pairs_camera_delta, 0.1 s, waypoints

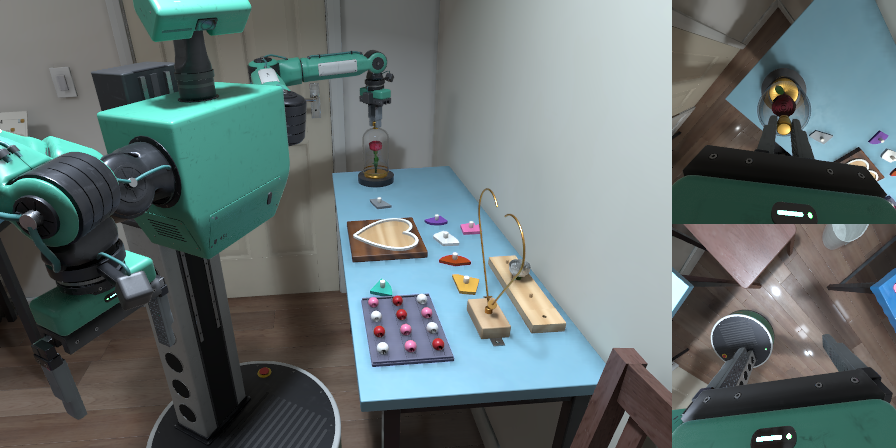R -239 161 523, 5 89 45, -49 42 -76, 110. L 140 -358 1652, 5 89 46, 64 32 -70, 20. Base. Camera 654, -5 -89 -45

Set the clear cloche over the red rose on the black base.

R: position x=+0 y=+0 z=+0 | L: position x=-1 y=+6 z=+5 rotation rx=+0.2 ry=+0.0 rz=-0.2 grip=-8 | base forward=+0 left=+0 turn_left=+0.0
